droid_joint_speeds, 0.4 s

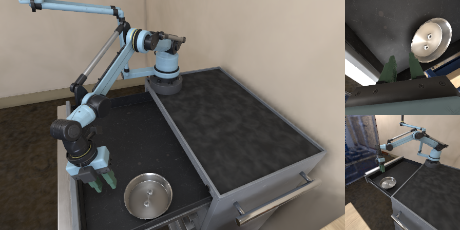R joints 46 70 112 15 94 -30, 425 -358 103, 14 23 -96, 24 94 26, 32. Camera 765 -334 630, -68 34 -65, 40 91 6

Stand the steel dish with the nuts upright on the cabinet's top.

[-0.11, 0.22, 0.09, 0.08, 0.12, 0.30, 0.66]
